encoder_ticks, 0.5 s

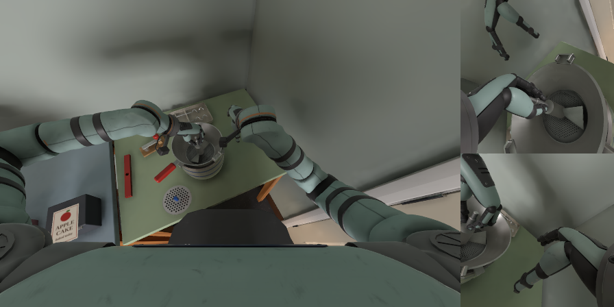R joints 36 12 -38 125 45 -123 81, 428 -12 234, 20 6 -98, 95 26 20, 81, tips 13 -10 103, 18 89 104, 3 90 105. L joints 53 64 -62 122 78 -53 25, 408 123 171, 4 -3 -100, -50 87 -4, 4, tips 13 -30 104, 21 -47 105, 5 -48 105. Torso joints 308. Base. Camera 94 1 640, 49 0 -87, 0 -100 0
2456,2189,1617,3467,2564,645,2974,81,13,-10,103,18,89,104,3,90,105,2646,2777,1341,3438,2932,1443,2328,4,13,-30,104,21,-47,105,5,-48,105,308,0,0,2048

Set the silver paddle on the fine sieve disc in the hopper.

2457,2189,1617,3466,2564,645,2974,81,13,-10,103,18,89,104,3,90,105,2644,2777,1341,3437,2931,1444,2327,7,13,-29,104,21,-49,105,6,-50,105,308,0,0,2048
